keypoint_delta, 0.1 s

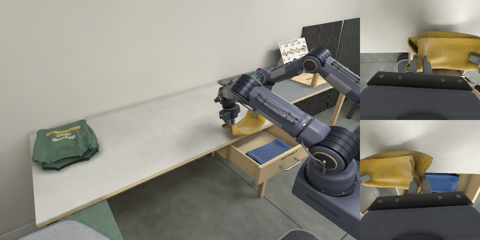R 441 679 1202, -21 97 -13, 82 25 52, 11. L 274 678 1098, 21 97 13, 82 -25 52, 13. Base. Camera 1589, -1 50 87, 100 3 0

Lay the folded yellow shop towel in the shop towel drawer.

R498501500506501503496498497 L498501500496501497505498503 B476460500
